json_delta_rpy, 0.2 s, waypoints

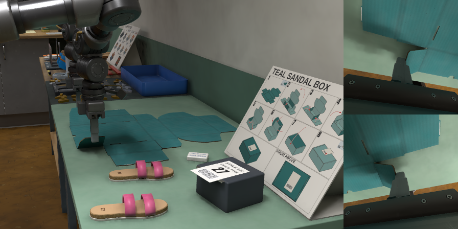R 422 -110 55, -1 -1 -100, -9 -100 1, 0. L 456 265 55, 0 1 -100, -9 -100 -1, 0. Base. Camera 151 -1279 463, 39 88 -27, 91 -40 1

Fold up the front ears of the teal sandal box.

{"right": {"position": {"x": 2.9, "y": 26.0, "z": 9.9}, "rotation": {"roll": 0.5, "pitch": -0.1, "yaw": -0.1}}, "left": {"position": {"x": -2.7, "y": -25.9, "z": 10.9}, "rotation": {"roll": -0.5, "pitch": 0.1, "yaw": -0.3}}, "base": {"forward": -0.1, "left": 0.0, "turn_left": 0.0}}
